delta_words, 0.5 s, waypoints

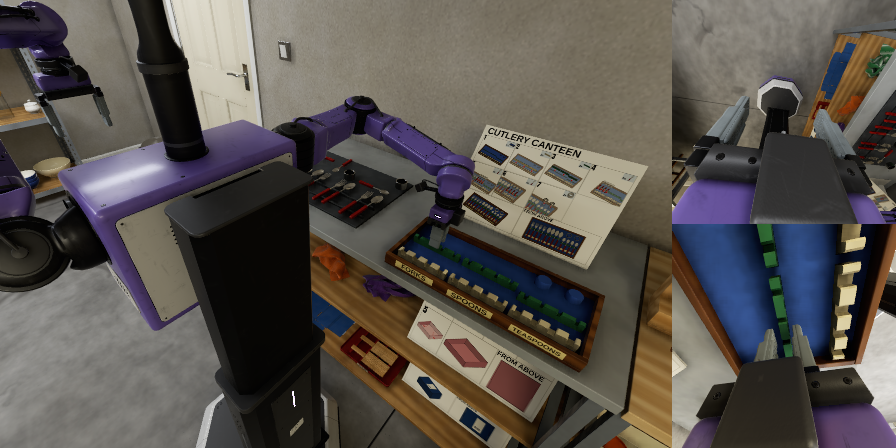R 299 572 694, 1 100 1, -65 1 -76, 25. L -619 304 788, 0 100 0, 67 0 74, 94. Base. Camera 1486, 2 60 80, 100 -3 0

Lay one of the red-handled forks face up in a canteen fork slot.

R left 88 up 25 away 84 ccw 35 L right 0 B500500500
